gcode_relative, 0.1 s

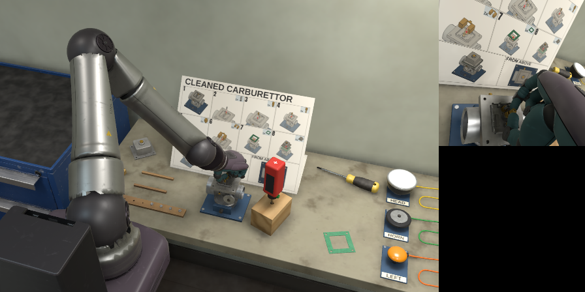R 518 -117 111, 9 5 -100, 86 -51 5, 0, tips 16 36 102, 19 55 107, 7 45 63, -10 43 56, -22 42 51. Base. Camera -445 -399 1097, 72 23 -65, 30 -95 0

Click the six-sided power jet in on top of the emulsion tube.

G91 G1 X-0.2 Y-0.1 Z1.2 A0.0 B0.0 C0.0 S4.1
